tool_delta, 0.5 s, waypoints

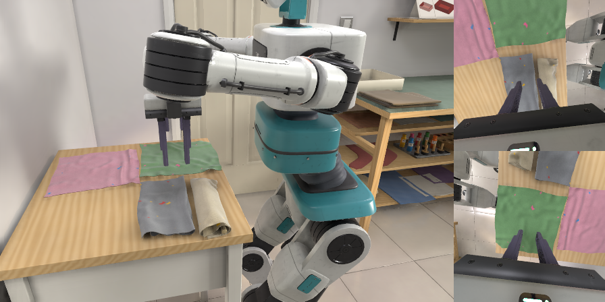R -165 364 992, 0 100 0, -97 0 -22, 36. L -126 364 753, 0 100 0, 98 0 22, 41. Base. Camera 1270, 0 41 91, 100 0 0

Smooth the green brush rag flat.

R409494555500499500500 L607518555500500500494 B500500500
